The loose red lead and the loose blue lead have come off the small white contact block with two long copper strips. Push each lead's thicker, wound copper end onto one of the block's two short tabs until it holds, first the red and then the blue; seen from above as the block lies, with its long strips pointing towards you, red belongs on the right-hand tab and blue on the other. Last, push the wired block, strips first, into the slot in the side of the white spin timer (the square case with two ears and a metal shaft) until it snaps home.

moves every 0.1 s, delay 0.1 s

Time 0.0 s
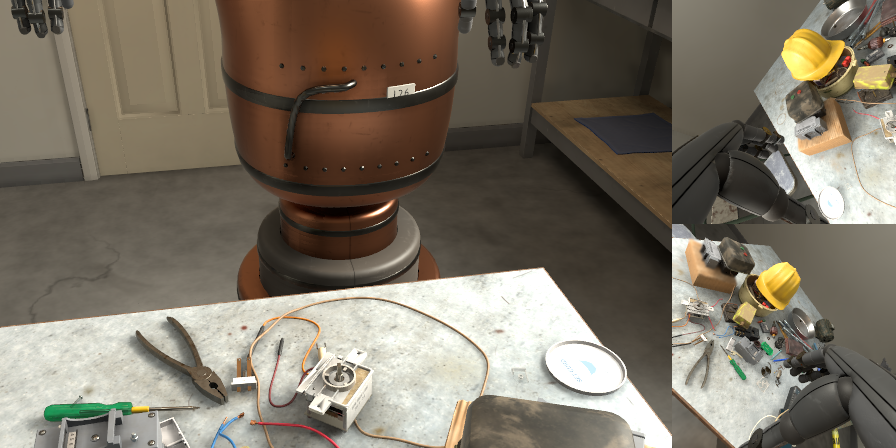C531 R429544426500600500517500401080t513490603i518589604m503590605r489590602e420438497 L532545405500600500482500598081t513510603i518411604m503411605r489410602e525443482

hold
R500501500 L500501500
R500505500e500505500 L500505500e500505500
R500510500e500511501 L500510500e500511500
R500515500e501516501 L500515501e500516501
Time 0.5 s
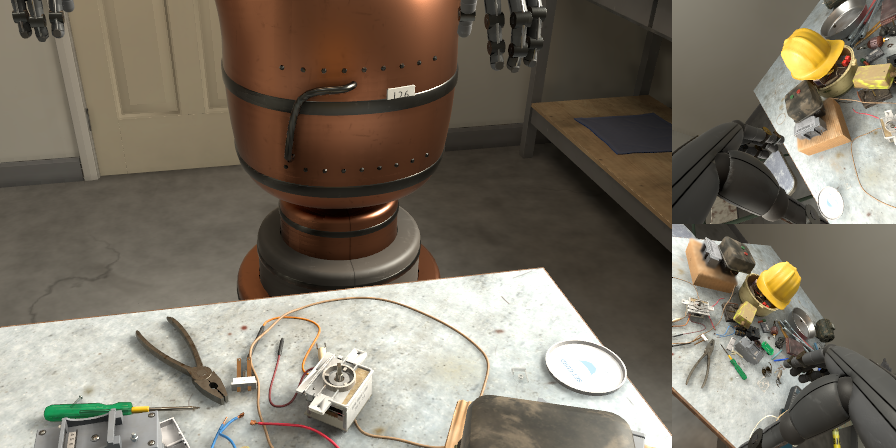C531 R429546426500600500517500401080t513490603i518589604m503590605r489590602e420440497 L532547405500600500482500598081t513510603i518411604m503411605r489410602e525445482

R500519500e501519500 L500518500e500519501
R501523500e500522498 L500523500e500522499
R501527500e498524495 L500527500e502524496
R500526500e499523495 L500526500e502523497
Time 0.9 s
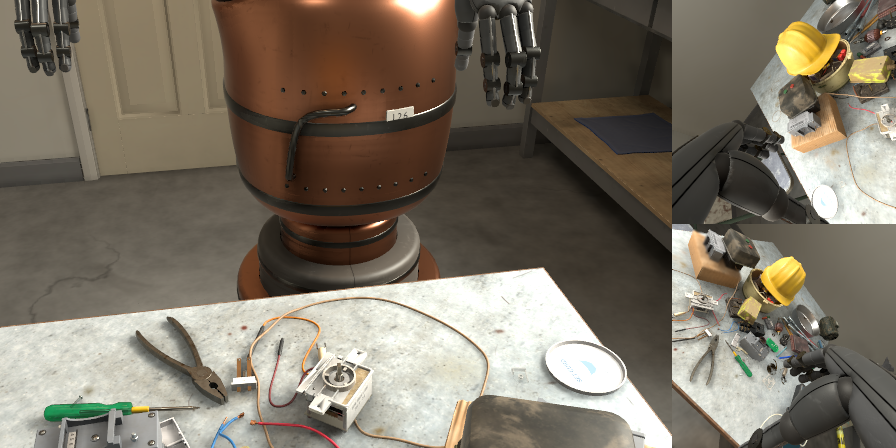C531 R429555426500600500517500401080t513490603i518589604m503590605r489590602e420446496 L532556405500600500482500598081t513510603i518411604m503411605r489410602e525452482

R500522500e500521498 L500522501e501521499
R500519500e501520501 L501519501e500520501
R500519501e500521501 L501519501e500520501
R500520500e500521500 L500520500e500521500
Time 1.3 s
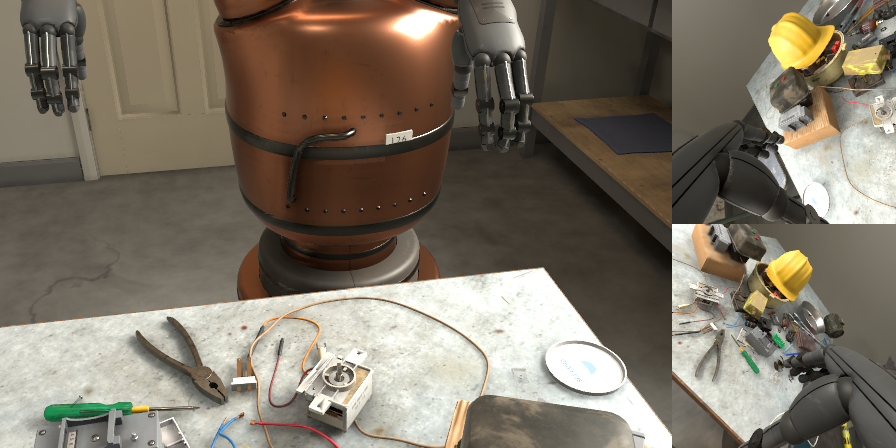C531 R429566426500600500517500401080t513490603i518589604m503590605r489590602e420458495 L532567405500600500482500598081t513510603i518411604m503411605r489410602e526464481

R500520500e500520500 L500520500e500521500
R501521500e500521500 L500521500e500521500
R500522501e500521499 L500521500e500522500
R500520500e500521500 L500520500e500521500
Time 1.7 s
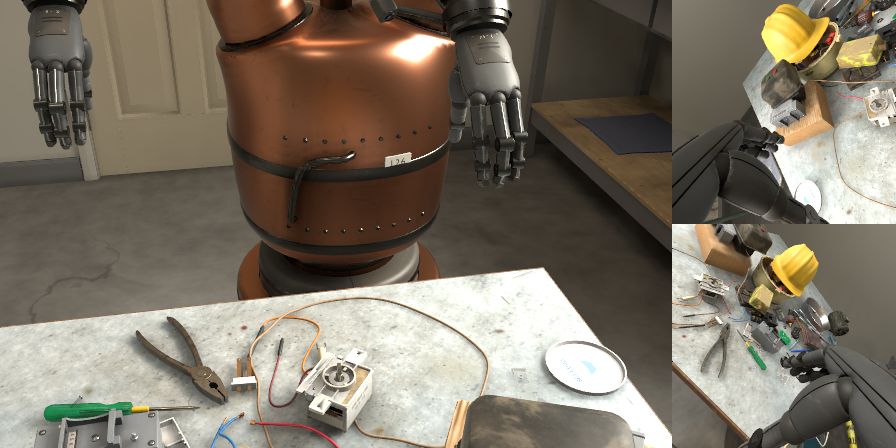C531 R429574426500600500517500401080t513490603i518589604m503590605r489590602e420465495 L532575405500600500482500598081t513510603i518411604m503411605r489410602e526471481

R500520500e500520500 L500520500e500521500
R500519500e500520501 L500519500e500520501
R501520500e500520501 L500520500e500521500
R500520500e500521501 L500520500e500521501
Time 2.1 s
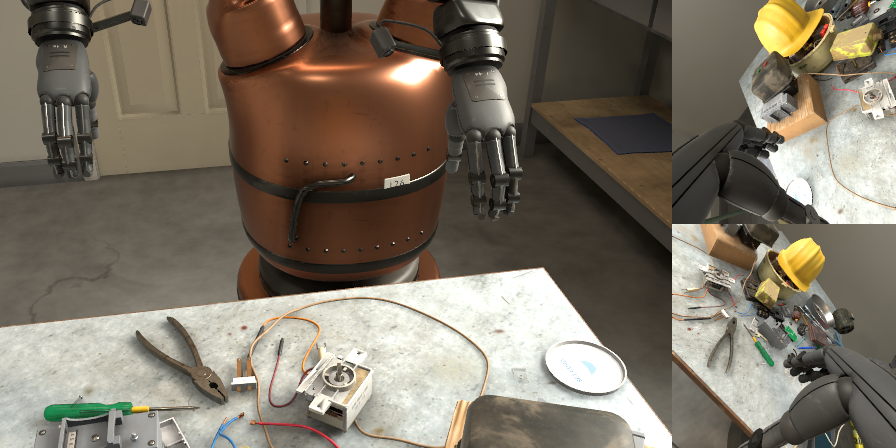C531 R429583426500600500517500401080t513490603i518589604m503590605r489590602e420474495 L532583405500600500482500598081t513510603i518411604m503411605r489410602e526480481

R500521500e500521500 L500521501e500521500
R500521500e500521499 L501521501e500521500
R500520500e500520500 L500520500e500521500
R500520501e500520501 L500520500e499521500
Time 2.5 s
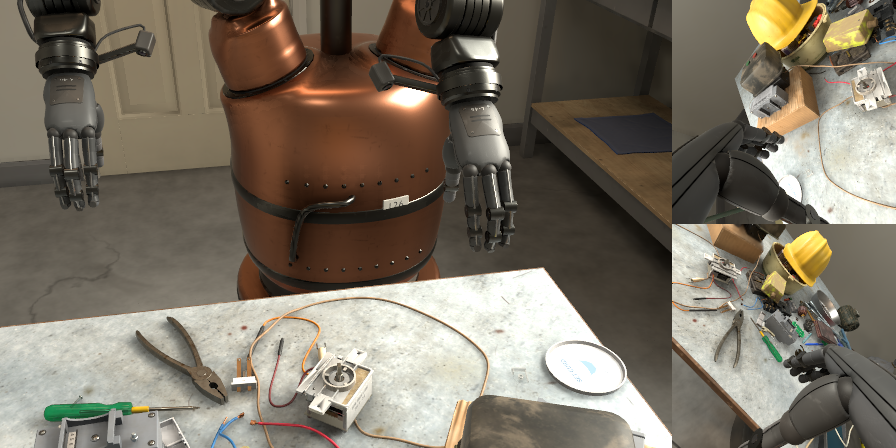C531 R429593426500600500517500401080t513490603i518589604m503590605r489590602e420485495 L532594405500600500482500598081t513510603i518411604m503411605r489410602e526491481

R500520501e500520500 L500520500e500521500
R500519500e501520501 L500519500e500520501
R500515500e501519505 L500515500e498519504
R500510500e501514505 L500510500e498514504
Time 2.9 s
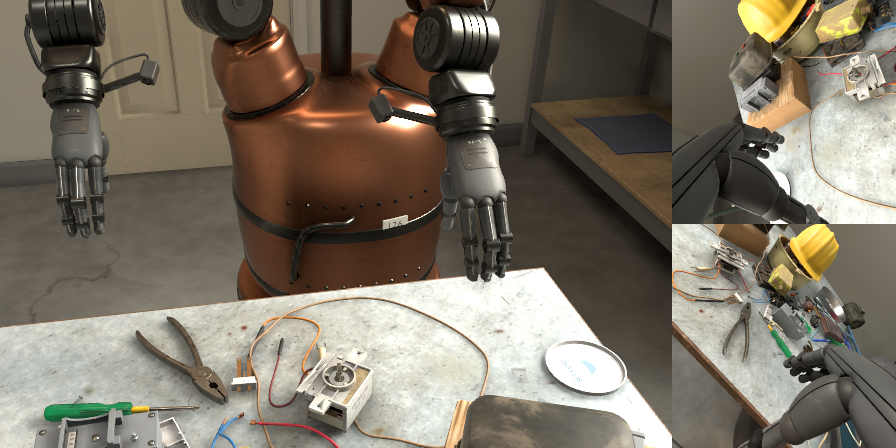C531 R429600426500600500517500401080t513490603i518589604m503590605r489590602e420492496 L532601405500600500482500598081t513510603i518411604m503411605r489410602e525497481

Re501507502 L500504501e499506502
hold
hold
hold
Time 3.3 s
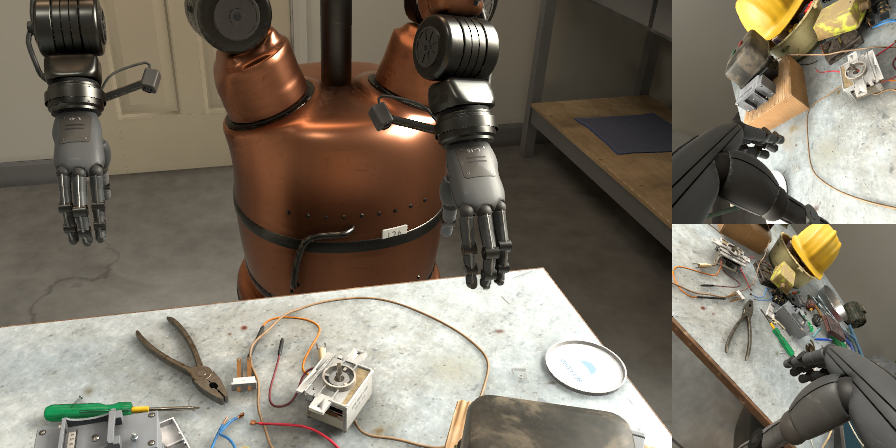C531 R429602426500600500517500401080t513490603i518589604m503590605r489590602e420495497 L532603405500600500482500598081t513510603i518411604m503411605r489410602e525501483

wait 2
Rm500498500
Ri498500500m500483498r500489501
Ri496500500m500460486r500467495
Ri495500500m501452466r501448474
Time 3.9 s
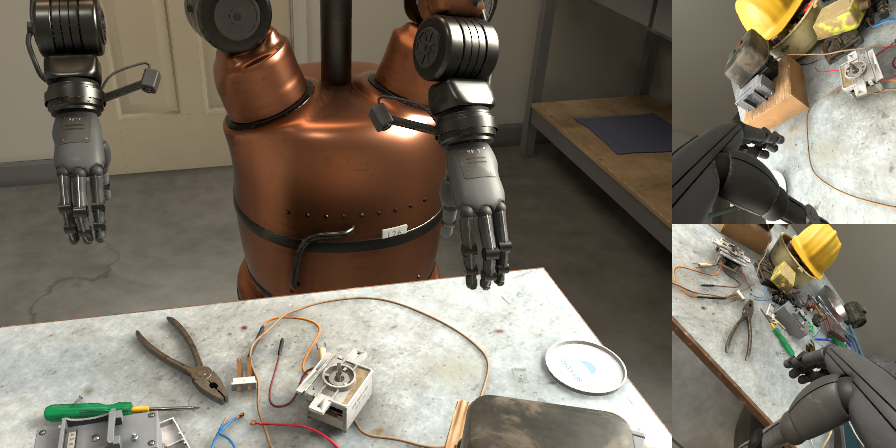C531 R429602426500600500517500401078t513490603i516589604m503572603r489578603e420496497 L532603405500600500482500598081t513510603i518411604m503411605r489410602e525501482

Rm502464461r502455458 L500500500
Rm502484470r502476458
Rr501494475
Rr501501491
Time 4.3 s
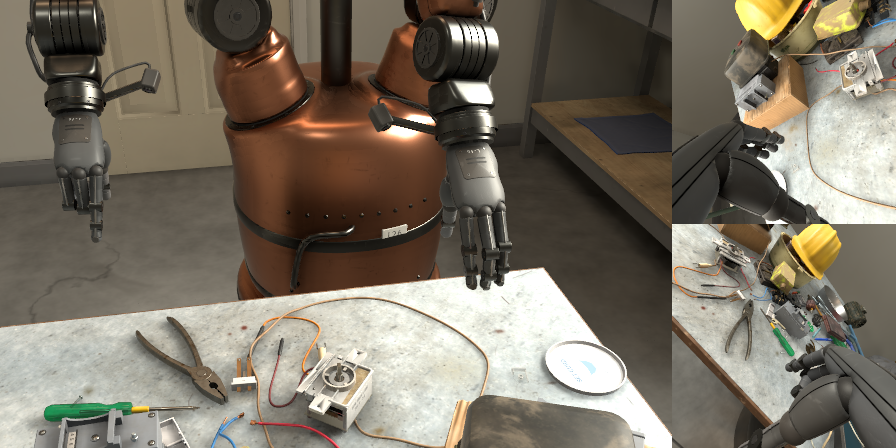C531 R429602426500600500517500401060t513490603i513587604m505537565r491534561e420496497 L532603405500600500482500598081t513510603i518411604m503411605r489410602e525501482

Rr500500497
Rm500500499
Li501500500r500511501
Lm501500500r500539494
Li502500500m502500500r501552474
Lr502543458
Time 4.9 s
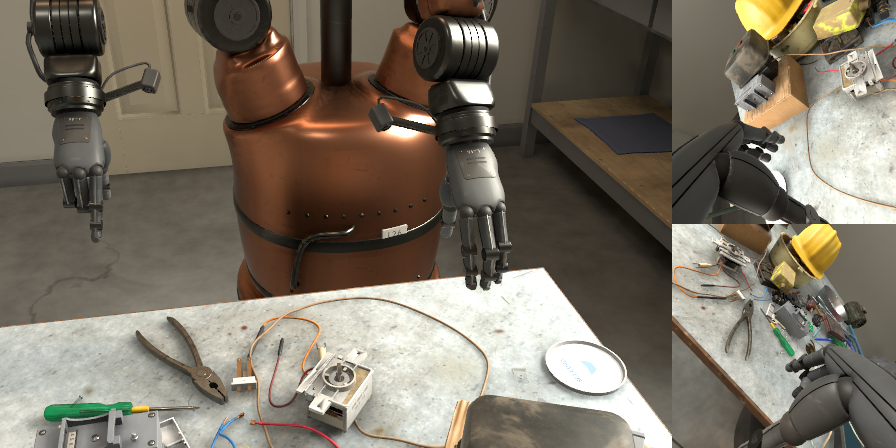C531 R429602426500600500517500401060t513489603i513587604m505537562r492534555e420496497 L532603405500600500482500598081t513510603i519411604m504411605r489434602e525501482

Lr502521459
hold
Lr501501491
Rt500502501i500497501 Lt500498501i500502501m500502500r500500497
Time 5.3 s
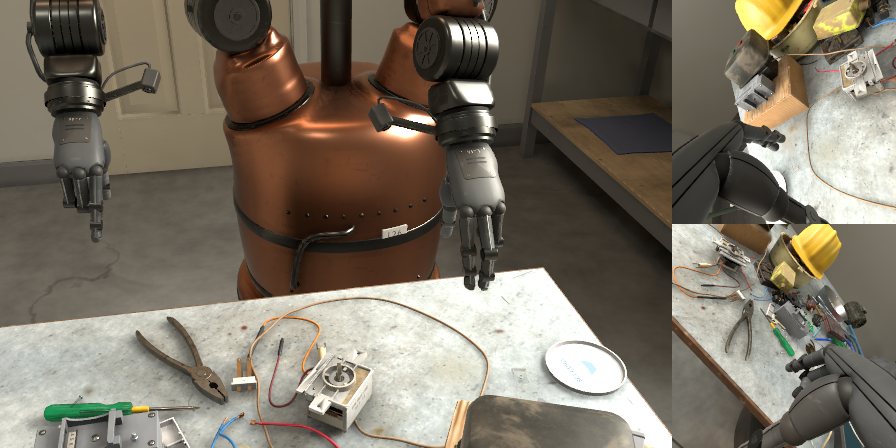C531 R429602426500600500517500401060t513489603i513587604m505537562r492534555e420496497 L532603405500600500482500598081t513511603i520411604m505411605r491466558e525501482

R503501499500498500500t500512501i500488501 L500500500501498503500t500488501i500515501m500512500r500500499
R506501496499494500500i500488501 L500499501503494506500i500514501
R508501493499491501500t500513501i500489500 L500499501505491510500t500486501i500511500m500512500
R510501491499489501500t500510500i500491500 L500498501505490512500t500489500i500509499m500512500
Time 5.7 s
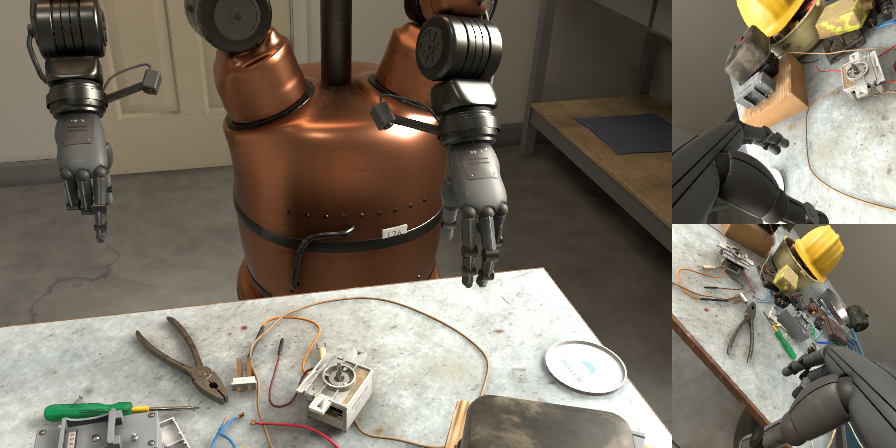C531 R431602425500600500521500402046t513498605i513577606m505537562r492534555e419496496 L532603405495600502478497597068t513502605i520423606m505419605r492466556e525501482

R513501490499487501500t500511500i500490500 L502498501506489513500t500488500i500511500m500512500
R512502490498487501500t500510500i500490500 L501499502506488513500t500488500i500512500m500512500
R511502490498487501500t500509500i500496500 L500499502506488512500t500489500i500512500m500512500
R512501489498487501500t500499500i500497500 L501499502506488512500t500490500i500511500m500512500e509500497
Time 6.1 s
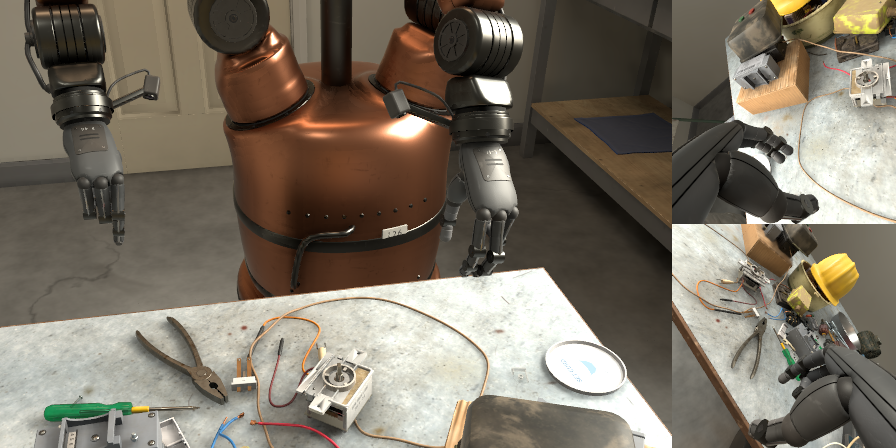C531 R435603421499600498538499407028t513510605i513566606m505537562r492534555e412501495 L532602406476597508464484592042t513489605i520435605m505433605r492466556e527501481

R512501489499487501500t501516497i502481495m500500499r500500499 L501499502506489513500t500490500i500505500m500505500
R512501490499487501500t500503500i500498500m499500500r500500501 L501499502506489513500t500496500i500505500m500506500
R512501490499487501500t501519496i502482495m500500499r500500499 L501499502506489513500t500496500i500502500
R512502490498487501500t499496501i499509502m500500501r500500501 L500499502506488513500t500494498i500505499m500505499r500500499
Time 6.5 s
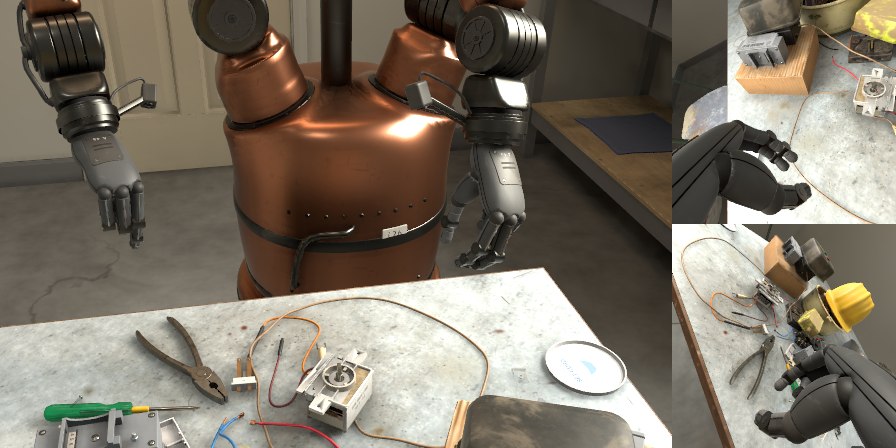C531 R441604415497600495557498418013t513520604i513555604m505537562r492534555e401513492 L532602407455589511453466581021t513478605i520444606m505444606r492466556e532502479

R513502490498487501500 L501499502506488513500t500499500i500501500m500501500
R512501490499487501500 L500500502506489512500t500499500
R512501490499487500500 L500500503506489513500e507502496
R512502490499487500500i500501500 L500500503506489513500r500500501
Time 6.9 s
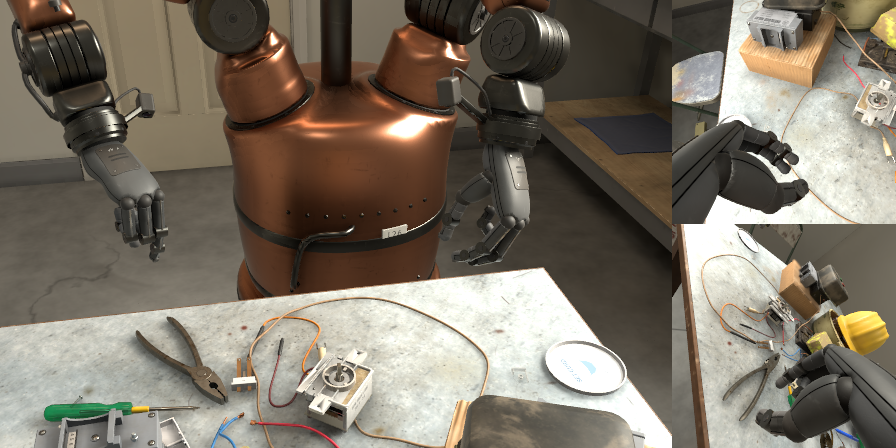C531 R445604411497600493570497429018t512518605i513561606m505537563r492534556e396520488 L531601407439579509448452570016t513475604i520447605m505446605r492466555e535502478

R512502490498487501500 L501500503506489513500
R512501490498487501500 L500499502506489513500
R512501490499487501500 L500499503506488512500
R512502490499487501500 L500500503506488512500
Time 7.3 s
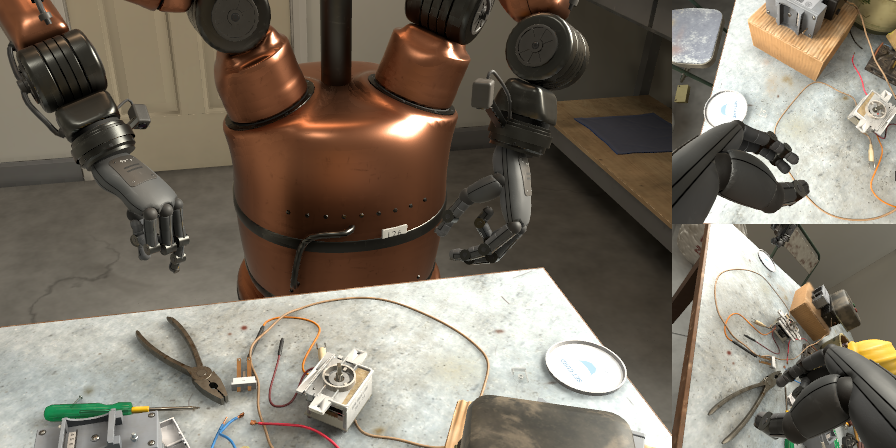C531 R451605406498599490584496446020t512517605i513562606m505537563r492534556e391534481 L531601408422563503449434555017t513475605i520446605m505446605r492466556e540503476

R512501489498487501500 L500500503506489513500
R512501490498487501500 L500500503506489513500
R512502490499487501500 L500499503506489513500
R512502490499487501500 L500500503506488513500
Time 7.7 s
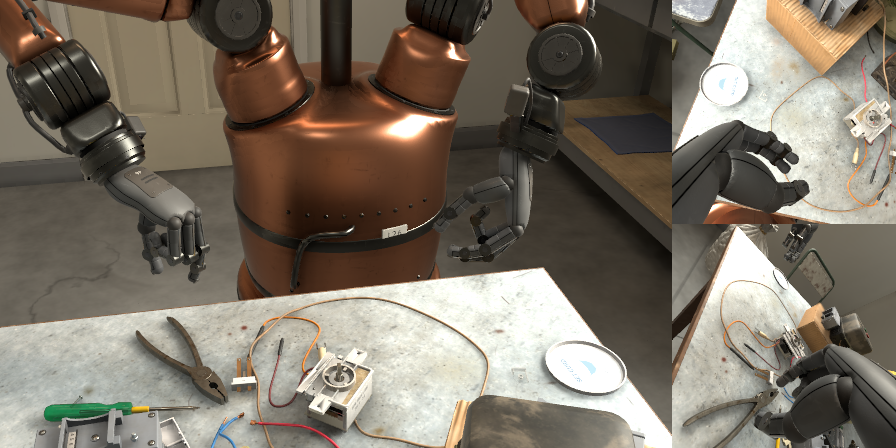C531 R456606402498599488592497462020t512517605i513562606m505537563r492534556e391540475 L530600409413550495453422542017t513475605i520446605m505446605r492466556e544504475

R513503488498487501500 L500500504506488512500
R514505488498487501500 L499500504506489512500
R516508487499488501500 L499500503505489513500
R517510485499488501500 L499500503506489513500
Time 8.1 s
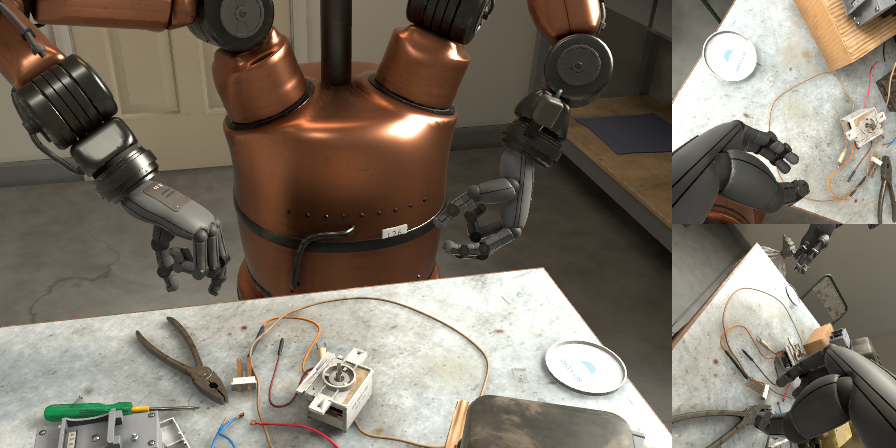C531 R461608397500599486598497481020t512517605i513562606m505537563r492534556e394548467 L530600410407534483463411527017t513475605i520446605m505446605r492466556e548504475

R517511485499488501500e515522477 L500499503506488513500
R516511487499490501500 L499499504506488513500
R514509488498491501500 L499500504506489513500
R512508489498492501500 L498500504506489512500
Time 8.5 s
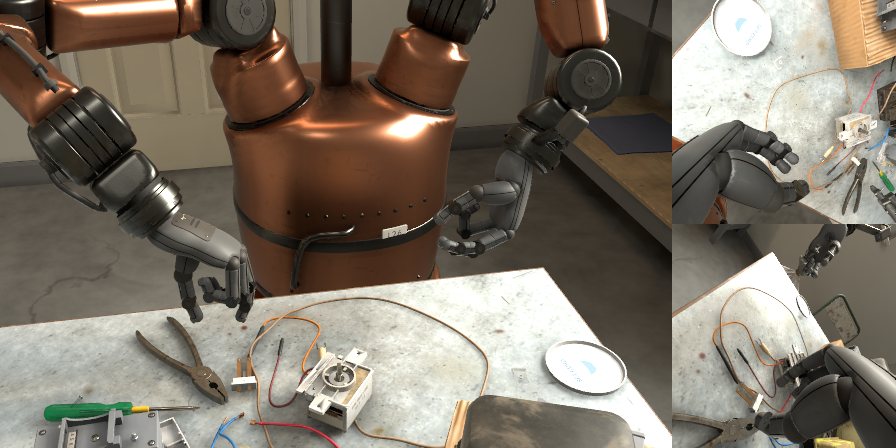C531 R469613391501599485600499498020t512517605i513562606m505537563r492534556e400556457 L530599411407517468477403513017t513475605i520446605m505446605r492466556e553505474

R510508491499494500500 L499500504505489511500
R509506493500495500500 L498499503504491511500e503502498
R507504494500496501500 L499500502504493509500
R505504495499496501500 L499500502504494507500
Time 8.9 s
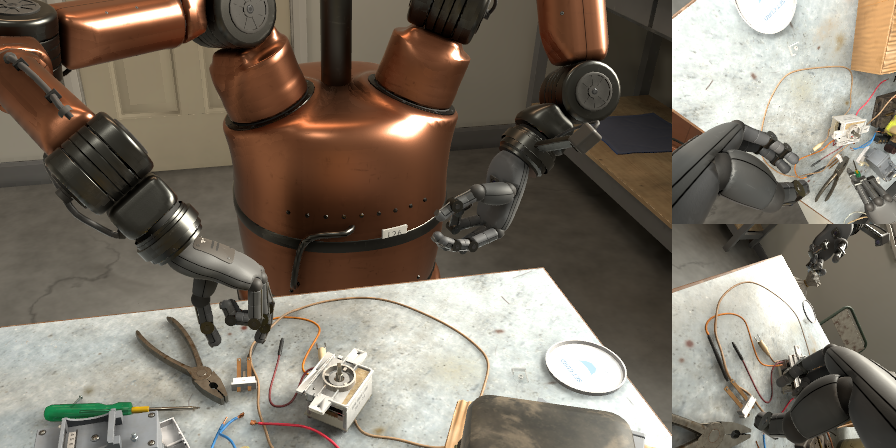C531 R473616387502599483600499508020t512517605i513562606m505537563r492534556e406561452 L529599412411504455493400504017t513475605i520446605m505446605r492466556e555506474

R503502497
hold
hold
R500505501t501503500i500497500
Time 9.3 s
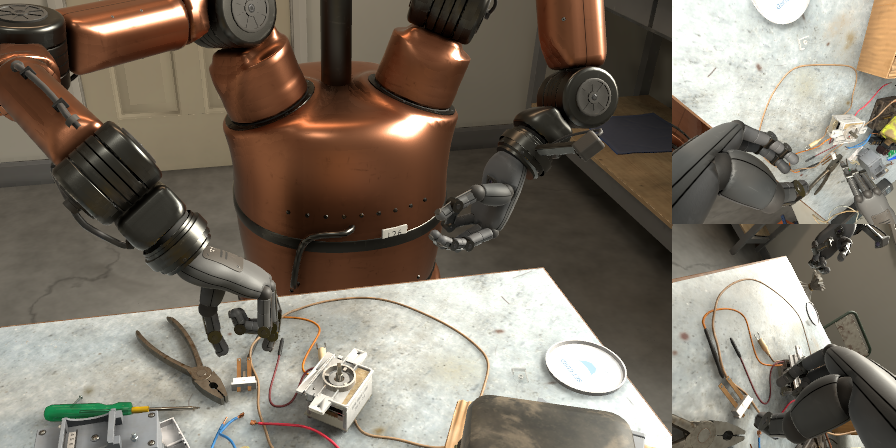C531 R475617385502598483599500511020t512517605i513562606m505537563r492534556e408562450 L529599412413500450500400500017t513475605i520446605m505446605r492466556e556507473

R500511501500501500500t501508499i500493499m500500499r500500499
R500515501t501502500i500498500m500500499
R500515501500502500500t500501500m500500499
R499514501m500500501
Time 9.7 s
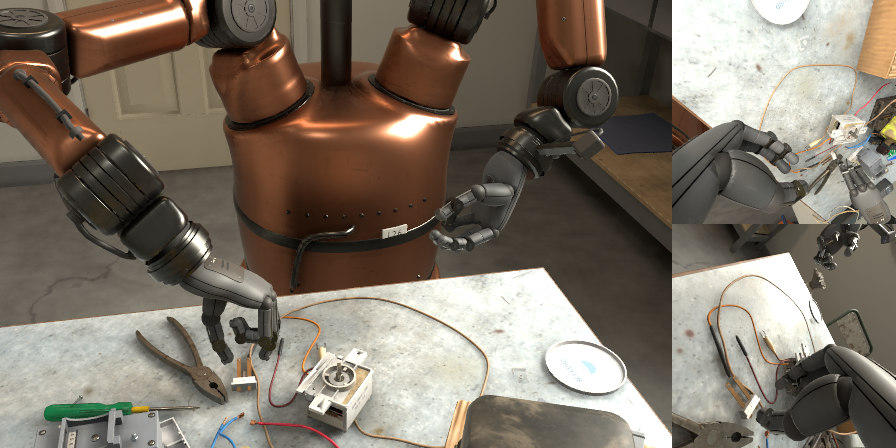C531 R475621385502598483599500511013t513521604i513557605m505536562r492534555e408563450 L529599412413500451500400500017t513475605i520446605m505446605r492466556e556507473

R499512501m500500501r500500501
R500510500
R500508500
hold
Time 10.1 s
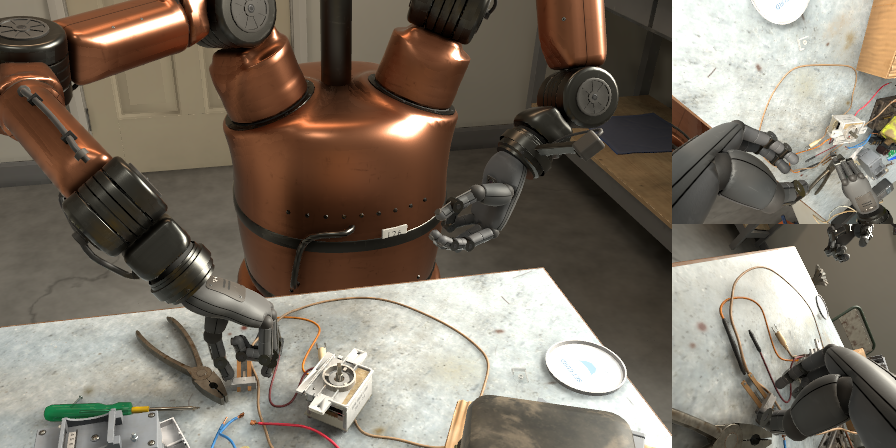C531 R475626385501598483600500509015t513520605i513559606m505536563r492534556e408566450 L529599412413500451500400500017t513475605i520446605m505446605r492466556e556507473

hold
hold
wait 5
R500501499
R500502499
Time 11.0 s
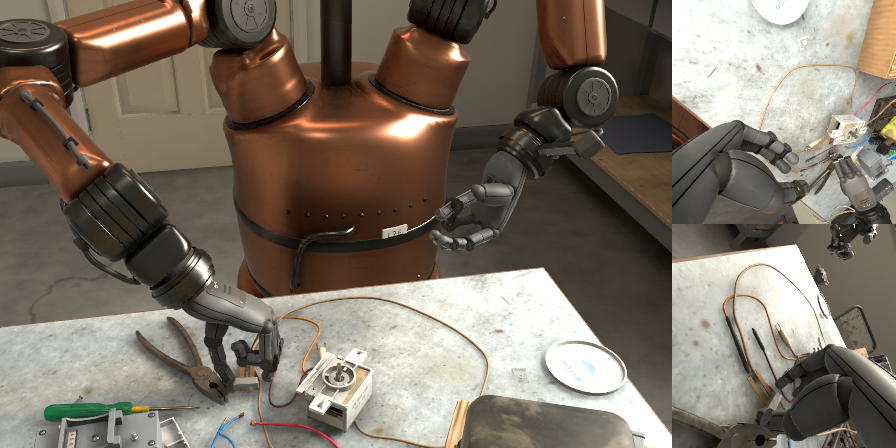C531 R475628385501598483600500509015t513520605i513559606m505536563r492534556e408567450 L529599412413500451500400500017t513475605i520446605m505446605r492466556e556507473

R501503499
R501502498
R500500500
hold
